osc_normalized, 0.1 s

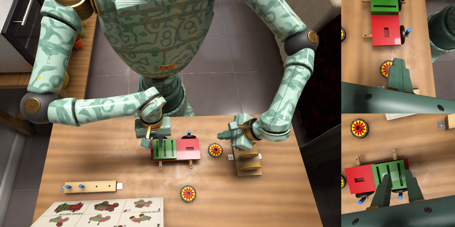R 422 -126 170, 30 -5 -95, -20 -98 -1, 26. L 460 112 168, -27 -45 -85, -87 50 1, 0. Base. Camera 634 -143 885, -40 13 -91, 28 96 1

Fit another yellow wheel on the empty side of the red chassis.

[0.001, 0.002, 0.000, 0.000, 0.000, 0.000, 0.53, 0.001, 0.002, -0.001, 0.000, 0.000, 0.000, 1.00, 0.029, 0.047, 0.076]
